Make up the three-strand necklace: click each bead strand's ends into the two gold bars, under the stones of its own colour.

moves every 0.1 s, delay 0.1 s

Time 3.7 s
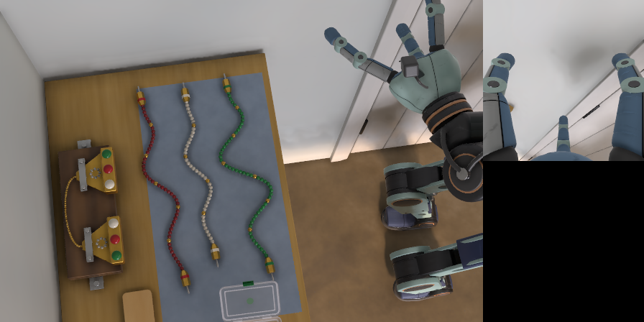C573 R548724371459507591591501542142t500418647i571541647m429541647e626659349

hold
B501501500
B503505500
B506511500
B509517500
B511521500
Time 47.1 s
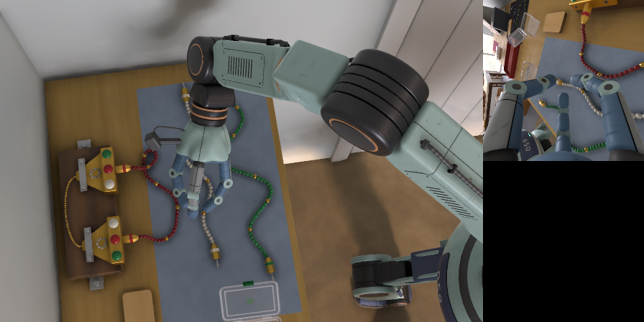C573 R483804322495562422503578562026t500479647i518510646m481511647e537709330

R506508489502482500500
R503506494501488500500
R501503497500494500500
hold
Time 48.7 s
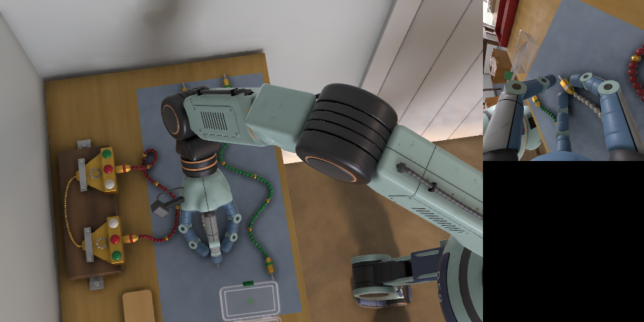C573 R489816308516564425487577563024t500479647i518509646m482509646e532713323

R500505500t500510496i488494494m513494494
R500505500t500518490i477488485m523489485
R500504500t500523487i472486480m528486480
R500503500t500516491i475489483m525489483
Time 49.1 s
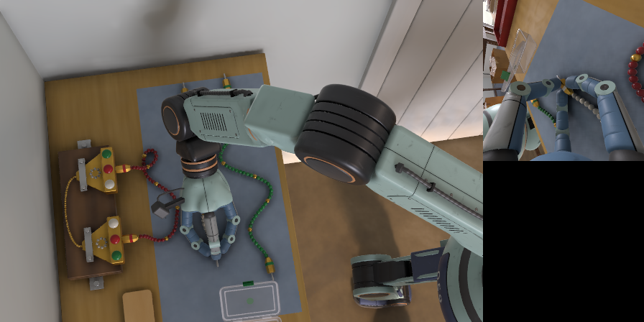C573 R489817308516564425487577563005t500491642i511503643m489502643e531714324

R500503500t500513492m525491483
Ri475491483
R500503499
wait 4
R500502499
R500500499
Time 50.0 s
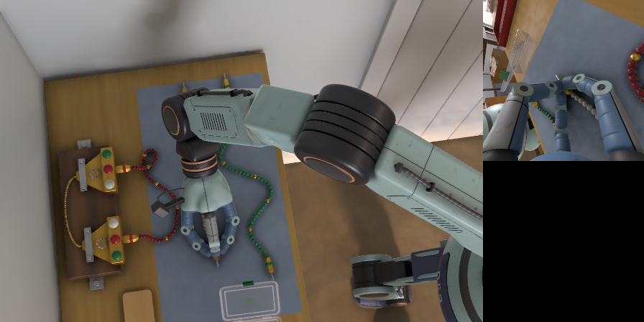C573 R489818308516564425487577562003t500493642i511501643m490501643e531715324

R500497500
R500494500i474492482m526492482
R500490500
R500488500t500511493i474491481m526491481
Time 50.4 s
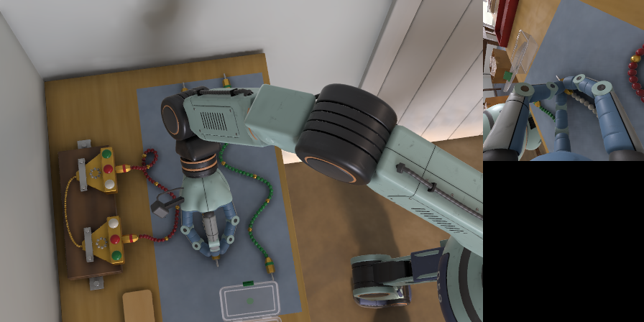C573 R489816308516564425487577563002t500494641i510502643m490502643e532713323

R500492500
R500497500t500510494
Rm527491480
hold
R500499500500501500500i473491481
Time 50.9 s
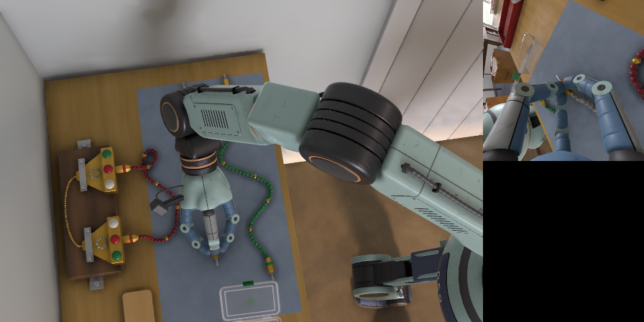C573 R489813308516564425487577563002t500495641i510502643m490502643e532711323

R497494502501507500500
R493489504501513500500
R491487505501521500500
R488488506501527500500
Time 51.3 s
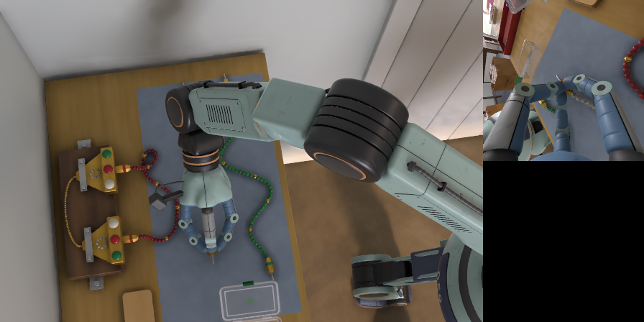C573 R487810308508565424493576564002t500495641i510502643m490502643e534708323

R487490507502529499500
R486492507502530499500i473492480m528492480
R485493507502530500500
R484495507502530499500
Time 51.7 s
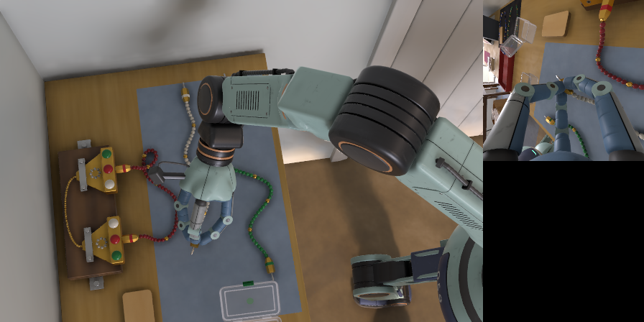C573 R479806312472567431525575562002t500495641i510502643m490502643e543695321

R483497507501530499500t500509495i472492480
R483498506501530499500m528492479
R482499505502530499500i472492479
R481501504502530499500
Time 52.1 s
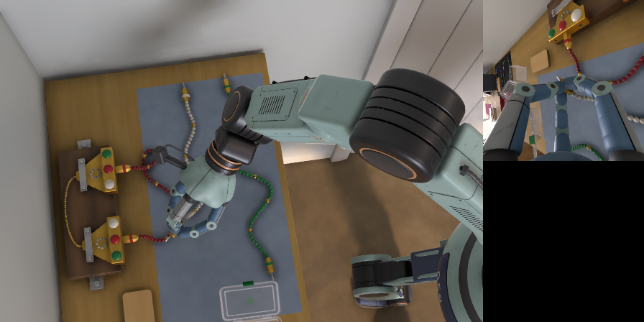C573 R471804315446568451551573545001t500495641i510502643m490502643e546689316

R481503504501529499500t500508495
R481505504501529498500m529492479
R483507503501524498500
R486507501501517499500m529492478
